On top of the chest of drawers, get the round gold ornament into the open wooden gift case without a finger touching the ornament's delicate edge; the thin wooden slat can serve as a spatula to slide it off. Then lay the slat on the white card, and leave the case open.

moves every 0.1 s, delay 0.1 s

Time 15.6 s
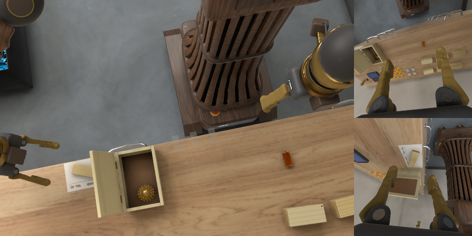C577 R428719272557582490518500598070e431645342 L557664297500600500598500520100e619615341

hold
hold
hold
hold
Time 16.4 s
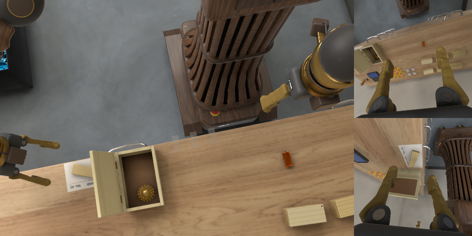C577 R428719272557582490518500598070e431645342 L557664297500600500598500520100e619615341

hold
hold
hold
hold
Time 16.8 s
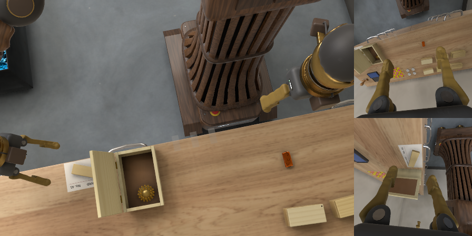C577 R428719272557582490518500598070e431645342 L557664297500600500598500520100e619615341

hold
hold
hold
hold
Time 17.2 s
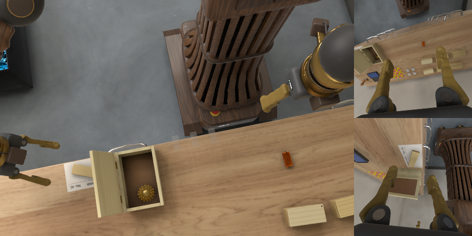C577 R428719272557582490518500598070e431645342 L557664297500600500598500520100e619615341

done
